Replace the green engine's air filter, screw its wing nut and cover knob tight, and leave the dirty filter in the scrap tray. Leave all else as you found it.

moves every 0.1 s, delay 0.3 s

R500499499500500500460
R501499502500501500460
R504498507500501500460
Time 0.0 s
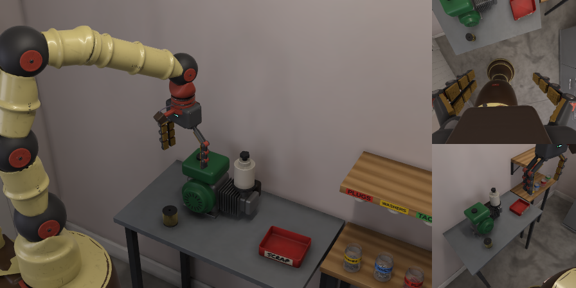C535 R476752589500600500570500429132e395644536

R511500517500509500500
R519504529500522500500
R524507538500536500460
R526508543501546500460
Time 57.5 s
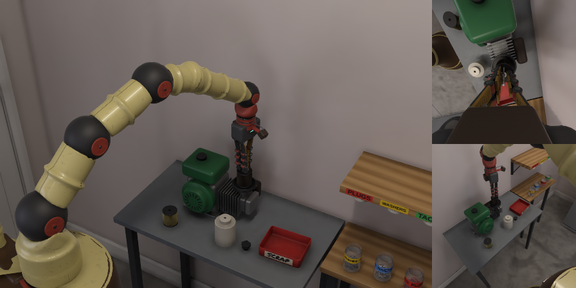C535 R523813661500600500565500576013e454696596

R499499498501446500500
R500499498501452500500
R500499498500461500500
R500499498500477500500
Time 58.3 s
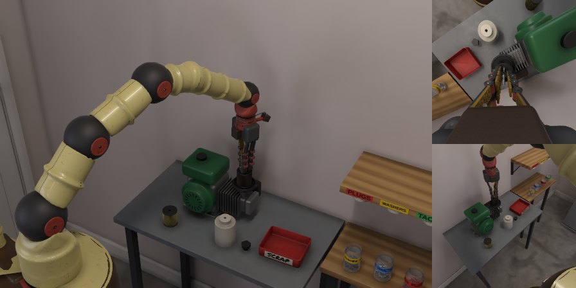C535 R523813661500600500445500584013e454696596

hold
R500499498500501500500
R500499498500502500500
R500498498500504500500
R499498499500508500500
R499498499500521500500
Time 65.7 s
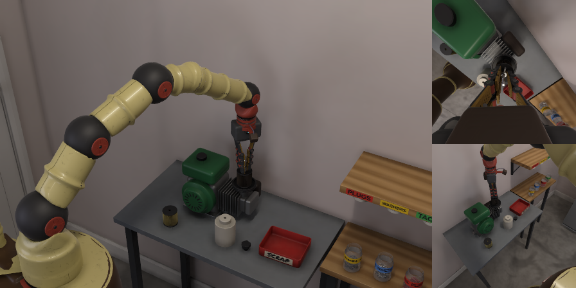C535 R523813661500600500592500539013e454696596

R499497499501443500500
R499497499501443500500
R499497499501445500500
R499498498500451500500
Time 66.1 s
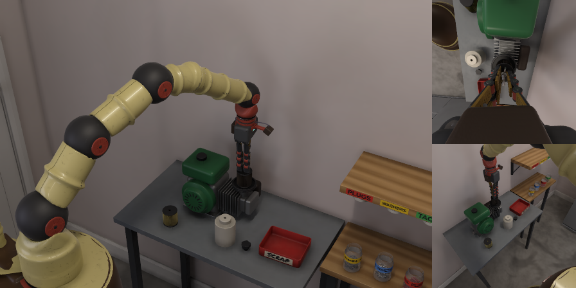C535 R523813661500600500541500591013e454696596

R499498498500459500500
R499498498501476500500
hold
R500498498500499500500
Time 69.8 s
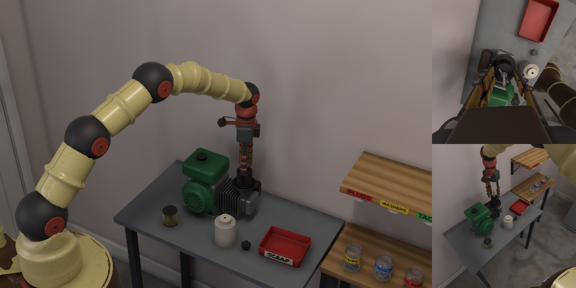C535 R523813661500600500475500403049e454696596

R499499499500558500500
R499498498500558500500
R499498498500557500500
R500498499500551500500
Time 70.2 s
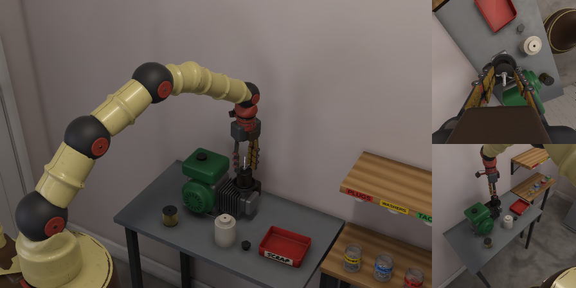C535 R523813661500600500410500457049e454696596

R500498499500541499500
R500498499500524499500
hold
R500498499500501500500
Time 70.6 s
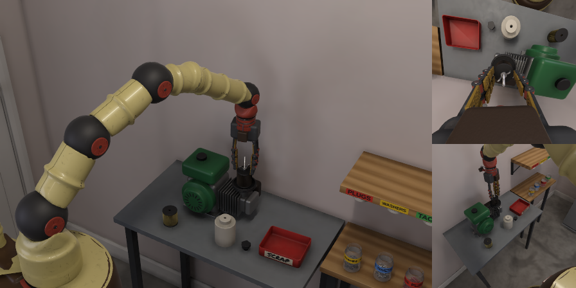C535 R522813661500600500407500538049e454696596

hold
R500498498500500500460
R499498498500500500460
R499498498500500500460
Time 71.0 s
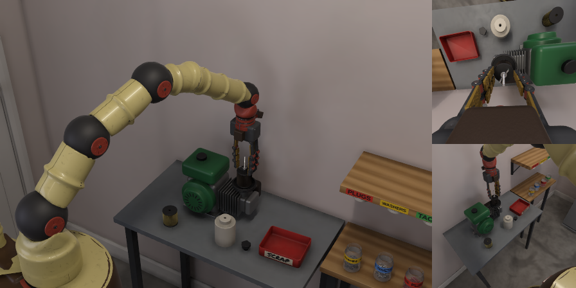C535 R523813661500600500418500557049e454696596

hold
hold
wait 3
R500498498501500500460
hold
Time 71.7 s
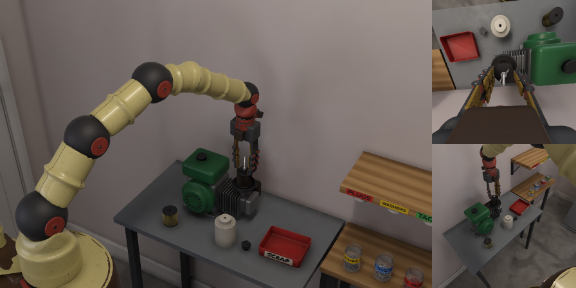C535 R523813661500600500418501557049e454696596

hold
R499498499
hold
hold
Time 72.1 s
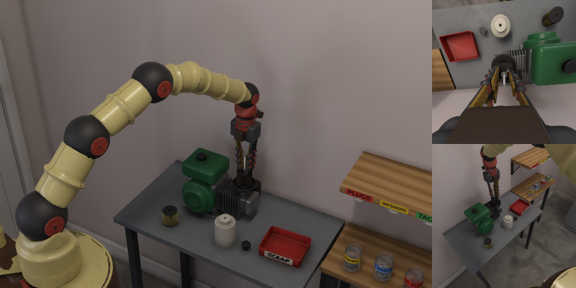C535 R523813661500600500418500557020e454695595

hold
hold
R500498499500497500500
R500498498500482500500
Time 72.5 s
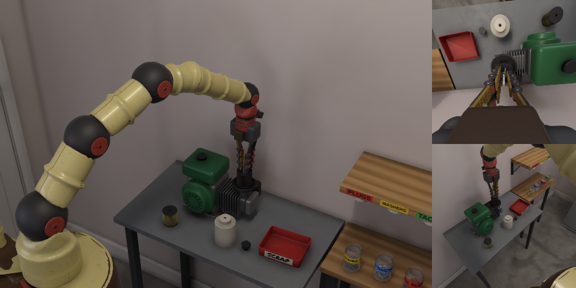C535 R523813661500600500418500557013e454696596

R500498498500466500500
R500498498500453500500
R500498498500445500500
R500498498500442500500
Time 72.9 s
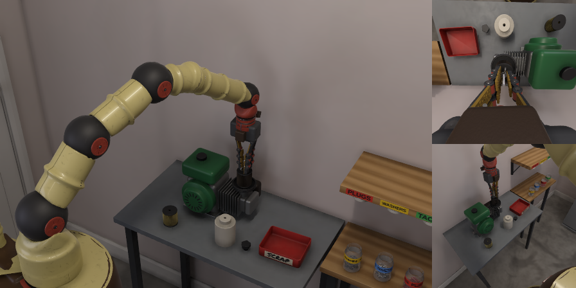C535 R522813661500600500409500541013e454696596

R500498498500441500500
R500498498500441500500
R500498498501441500500
R500498498501442500500
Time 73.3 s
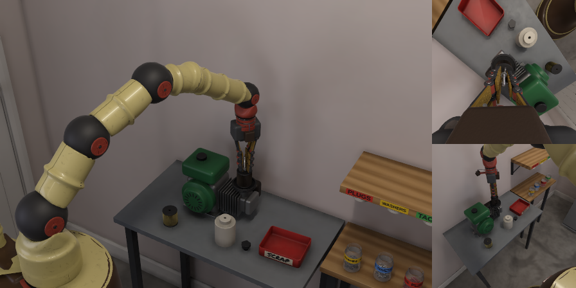C535 R522813661500600500404500472013e454696596

R500498498501442500500
R500498498501441500500
R500498498501441500500
R500498499501441500500
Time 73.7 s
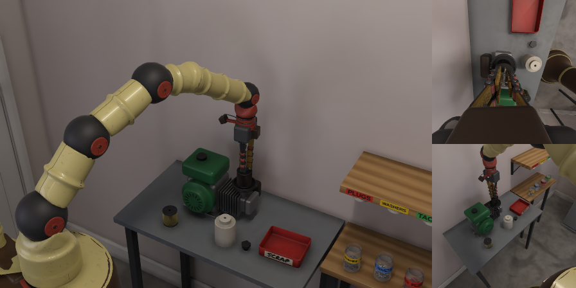C535 R522813661500600500460500408013e454696596

R500498499500441500500
R500498499500441500500
R500498499501441500500
R500498499501441500500
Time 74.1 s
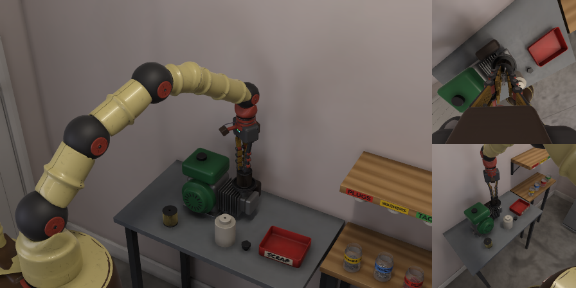C535 R523813661500600500555500416013e454696596

R500498499500441500500
R500498499500441500500
R500498499500441500500
R500498499500442500500
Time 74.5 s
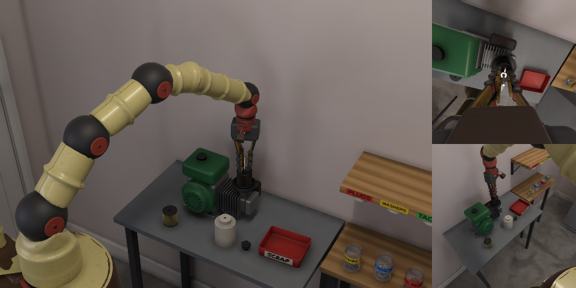C535 R523813661500600500599500489013e454696596

R499498499500442500500
R499498499500441500500
R499498499500441500500
R499498499500441500500
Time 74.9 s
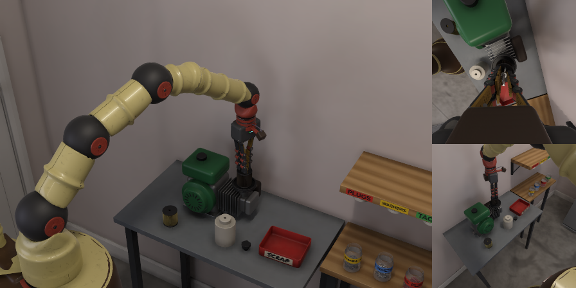C535 R523813661500600500572500569013e454696596

R499498498500442500500
R499498498500448500500
R499498498500458500500
R499498498500475500500
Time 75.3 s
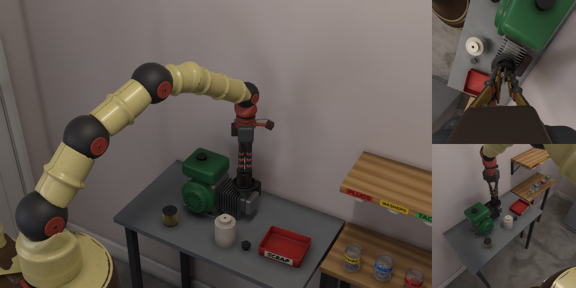C535 R523813661500600500492500600013e454696596

Re507505505
hold
hold
R500499498500500500536
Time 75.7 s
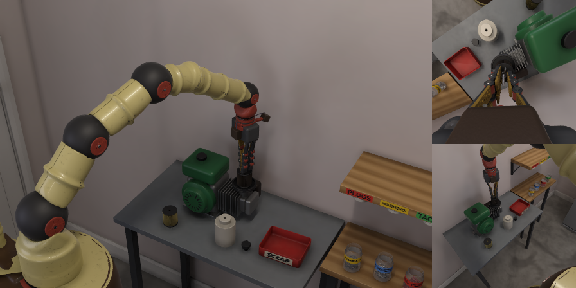C535 R523813661500600500444500583013e454696596

R500499498500501500500
hold
R500499498500502500500
R500499498500504500500
R500498499500508500500
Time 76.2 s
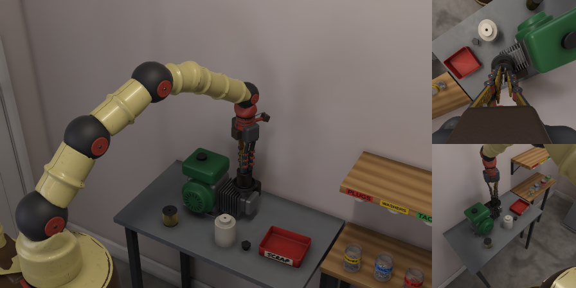C535 R523813661500600500445500583013e454695596

R499497499500521500500
R499498499500535500500
R500498498500547500500
R500498498500554500500
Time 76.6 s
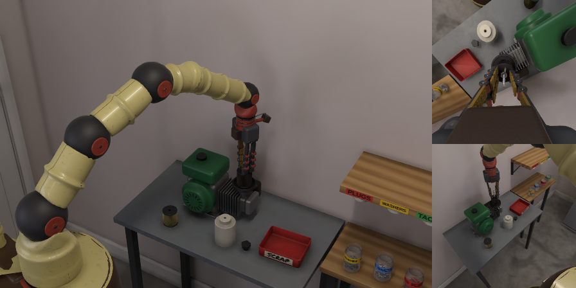C535 R523813661500600500449500586028e454696596

R500498498500557500500
R500499499500558500500
R500498499500558500500
R500498498500558500500
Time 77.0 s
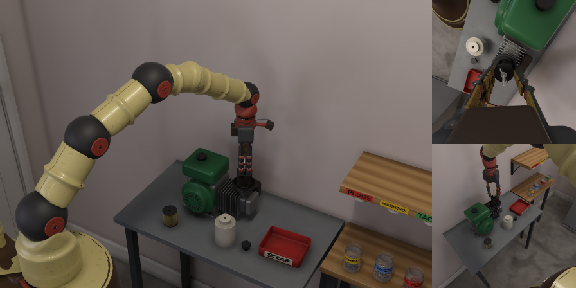C535 R523813661500600500514500599049e454696596

R500498498500558500500
R500499498500558500500
R500499498500558500500
R499498498500558500500
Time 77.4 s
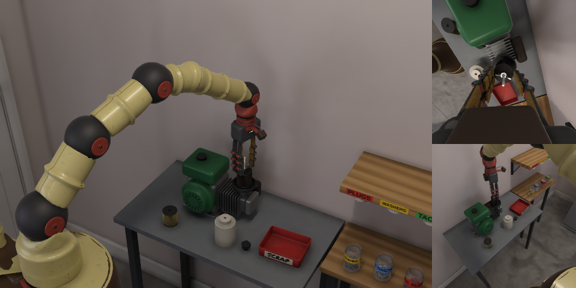C535 R523813661500600500584500554049e454696596

R499498498500558500500
R499498498500558500500
R500498498500558500500
R500498498500558500500
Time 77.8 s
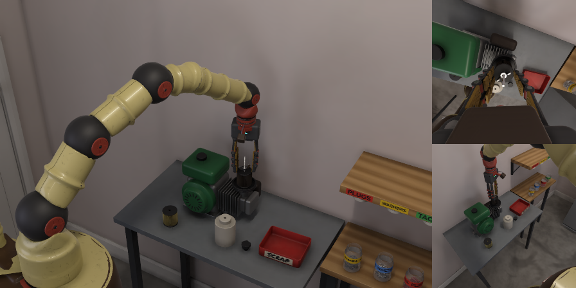C535 R523813661500600500595500470049e454696596

R499498498500558500500
R499498498500558500500
R499497499500558500500
R500498499500557500500
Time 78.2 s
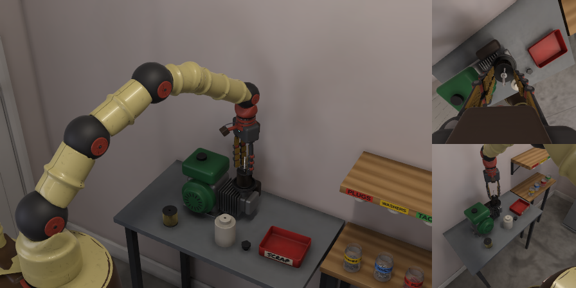C535 R523813661500600500538500408049e454696596

R500498499500557500500
R499498498500558500500
R499498498500558500500
R499498499500558500500
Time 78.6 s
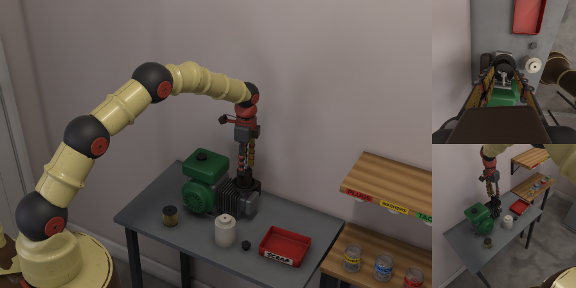C535 R523813661500600500454500411049e454696596

R500498499500558500500
R500499499500557500500
R500499499500551500500
R499498499500541499500
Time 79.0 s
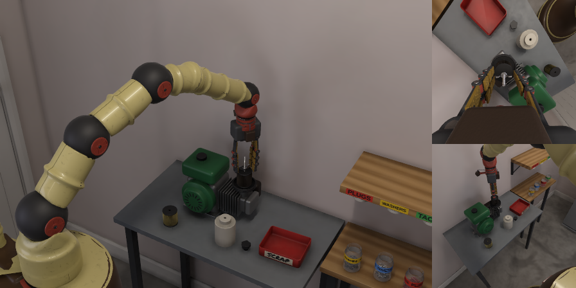C535 R522813661500600500403500478049e454696596

R499498498500524499500
R499498498
hold
R500498499
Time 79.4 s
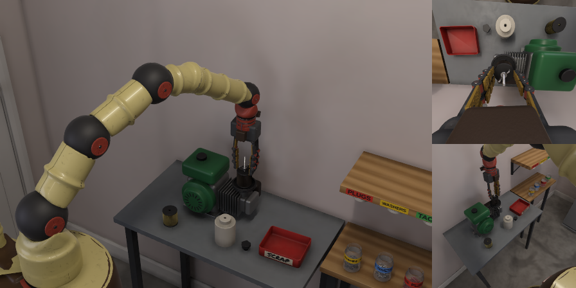C535 R523813661500600500414500550049e454696596

R500498499500500500460
R500498499500500500460
R500498498501500500460
Re506503505
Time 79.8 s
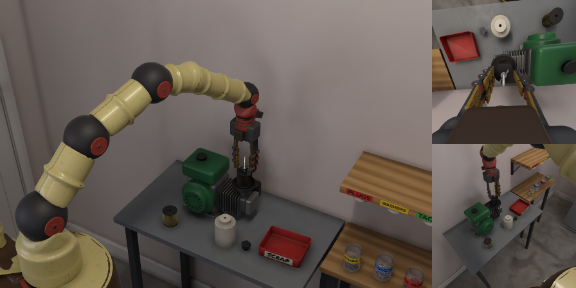C535 R522813661500600500417500556049e454696596

R499498498500500500460
hold
hold
hold
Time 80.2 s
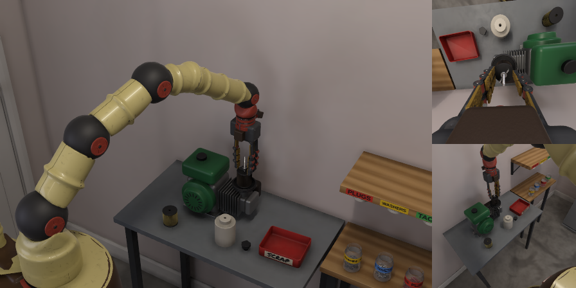C535 R523813661500600500417500556041e454695596

hold
hold
hold
hold
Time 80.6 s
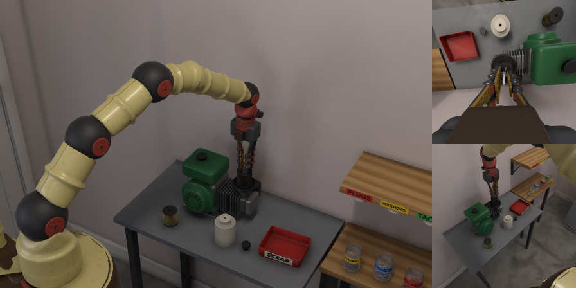C535 R523813661500600500417500556014e454695596

R499498498500497500500
R499498498500483500500
R499498498500466500500
R499498498500453500500
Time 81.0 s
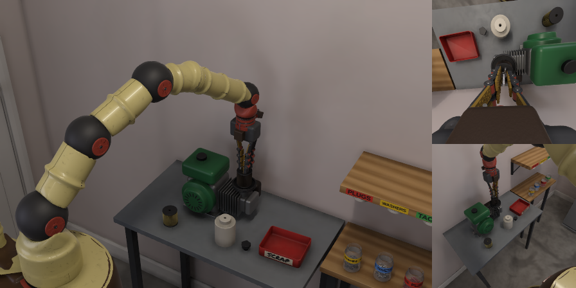C535 R523813661500600500417500557013e454695596

R500498498500445500500
R500498498500442500500
R500498498500441500500
R500498498500441500500
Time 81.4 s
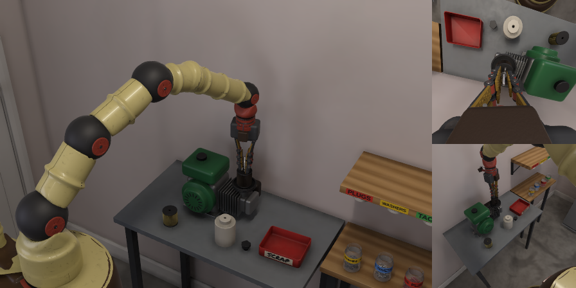C535 R522813661500600500401500515013e454695596

R500498498500441500500
R500498498500441500500
R500498498500441500500
R501498498500441501500
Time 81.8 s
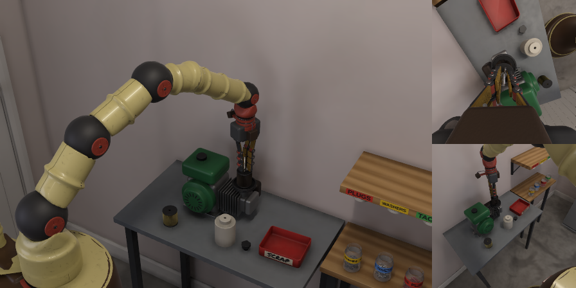C535 R522813661500600500425500434013e454695596

R501498498500441501500
R501498499501442500500
R500498499501442500500
R500498499500441500500
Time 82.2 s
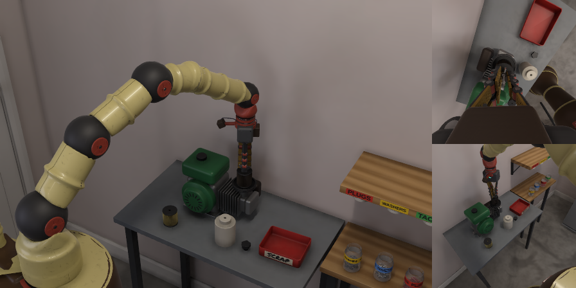C535 R522813661500600500504500400013e454696596

R500498499501441500500
R500498499501441500500
R500498499500441500500
R500498499500441500500
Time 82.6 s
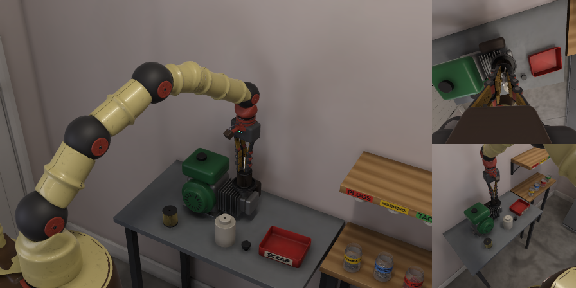C535 R523813661500600499579500439013e454696596

R500498499501441500500
R499498499501441500500
R499498499500441500500
R499498499500441500500
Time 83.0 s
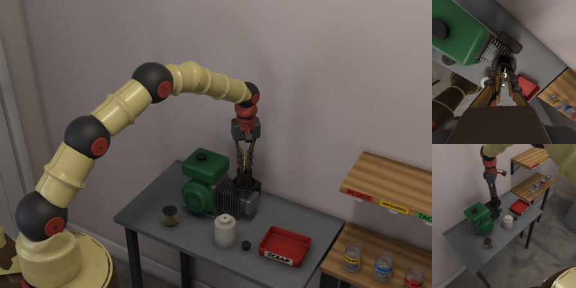C535 R523813661500600500598500522013e454696596

R499498499500441500500
R499498499500442500500
R499498499501443500500
R499498498500448500500
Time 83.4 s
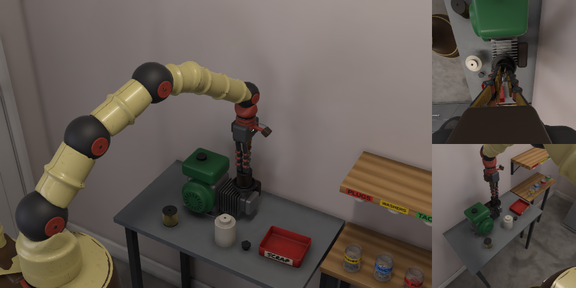C535 R523813661500600500545500589013e454696596

R499498498500458500500
R499498498500475500500
hold
hold
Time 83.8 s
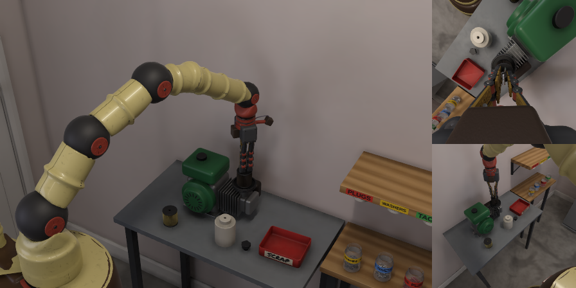C535 R523813661500600500464500593013e454696596

hold
R499498498500500500536
R499498498500501500500
hold
R499498498500502500500
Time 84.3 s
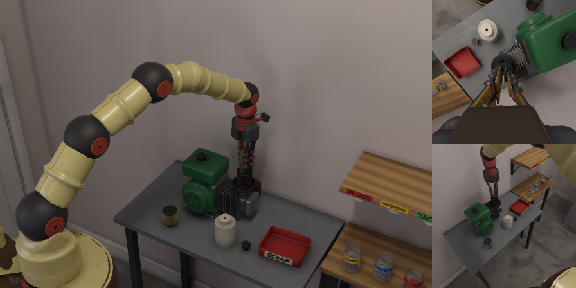C535 R523813661500600500444500583013e454696596

R500498499500504500500
R501498499500508500500
R501499499500520500500
R500498499501534500500
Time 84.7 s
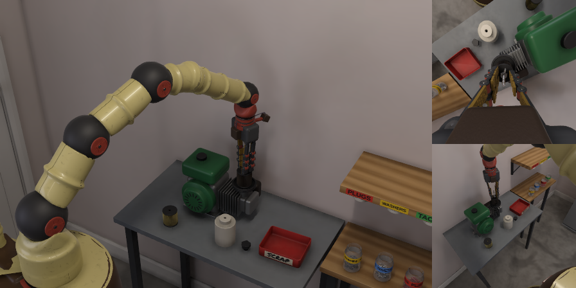C535 R522813661500600500446500584027e454695596

R499498498501545500500
R500497498500552500500
R500497498500555500500
R500498499500556500500
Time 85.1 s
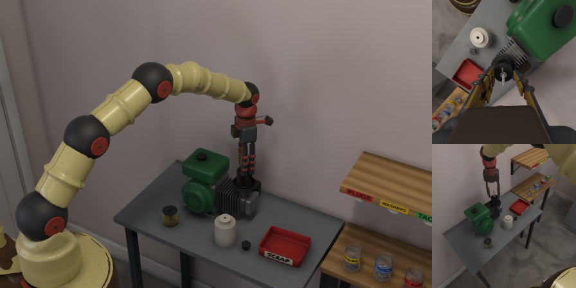C535 R523813661500600500481500598049e454696596

R500498498500556500500
R500498498500556500500
R500498498500556500500
R500498498500556500500
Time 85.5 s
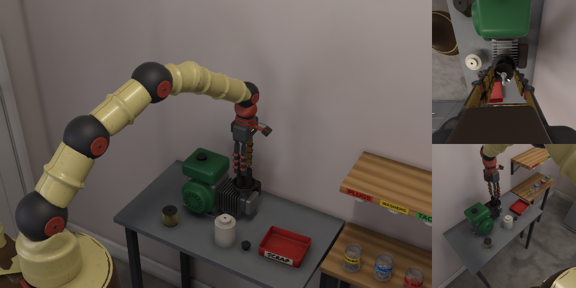C535 R523813661500600500551500586049e454696595

R500498498500556500500
R499498498500555501500
R499498498500549501500
R500498498500540500500
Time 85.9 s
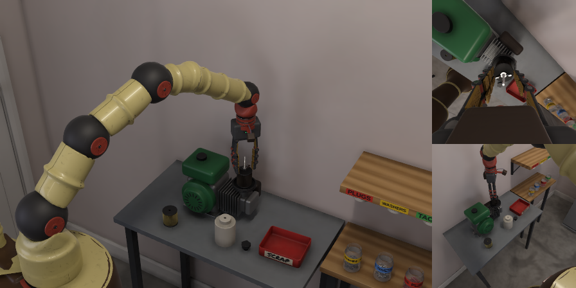C535 R523813661501600500598500520049e454696595

R500498499500523500500
R499498499500508500500
hold
R500498498
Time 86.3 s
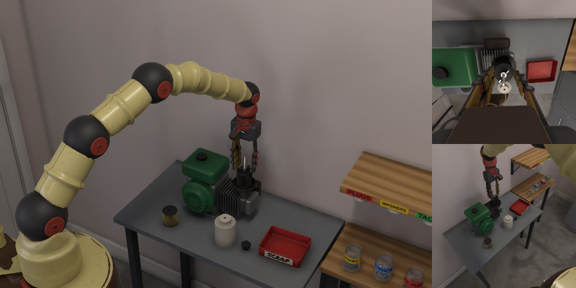C535 R523813661500600500586500450049e454696595

hold
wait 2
R500498498
hold
Re504503504
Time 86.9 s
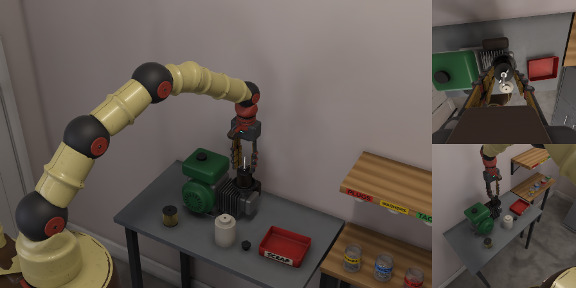C535 R523812661500600500583500444049e454696595

hold
hold
R499499498500500500460
R499498498500500500460
R500498499500500500460
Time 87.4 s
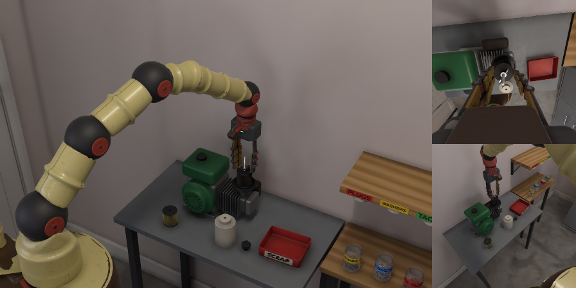C535 R523812661500600500583500444049e454695596

R500498499
hold
R499498498500500500460
hold
hold
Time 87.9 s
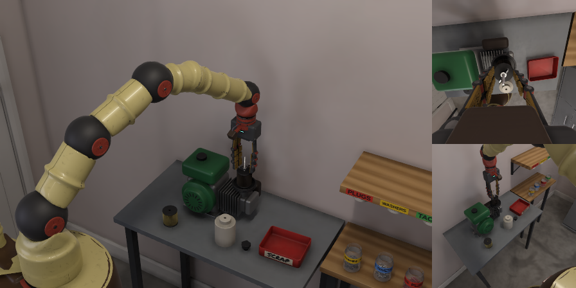C535 R523812661500600499583500444045e454695596

hold
R502498499
hold
hold
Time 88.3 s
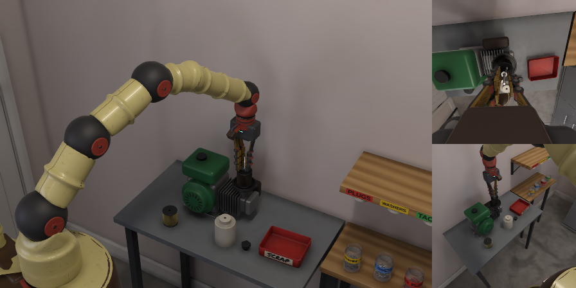C535 R522812661500600499583500444017e454695596

hold
hold
R500498499501492500500
R501497499501477500500
